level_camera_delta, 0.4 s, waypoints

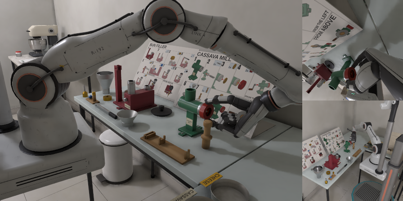R 210 324 766, -84 3 54, 7 100 5, 32, tips 21 30 176, 22 103 178, 9 64 89, -14 61 80, -31 60 72. Base. Camera 435, 0 35 94, 100 0 0

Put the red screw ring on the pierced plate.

R500500500501499500501t500499500i500502500m500499501r500500500l501500500 B500500500
